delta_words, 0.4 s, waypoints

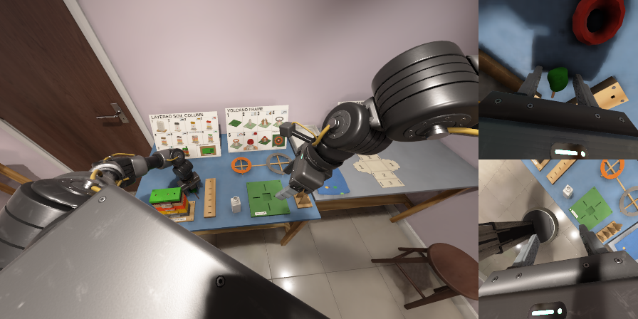R 120 359 224, -30 94 13, 39 0 92, 74. L -268 825 458, 1 100 -2, 76 0 65, 58. Base. Head 28 50. Camera 841, 0 77 64, 100 0 0

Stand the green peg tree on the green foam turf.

R right 0 L right 0 close 7 B500500500
